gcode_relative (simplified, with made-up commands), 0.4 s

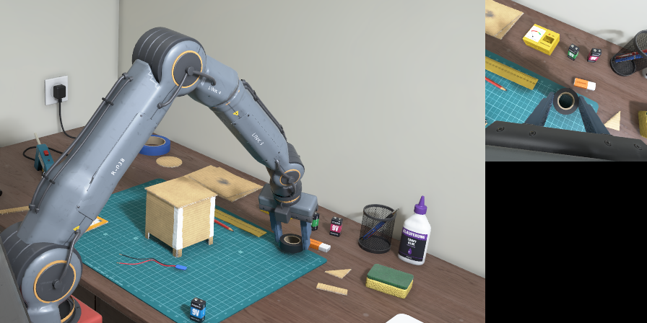R 784 -30 33, 43 13 -89, 30 -95 1, 60. Camera -585 -998 937, 71 59 -39, 67 -74 8

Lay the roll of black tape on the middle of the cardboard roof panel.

G91 G1 X-15.4 Y19.3 Z77.7 A-0.2 B0.3 C2.8 S55.7
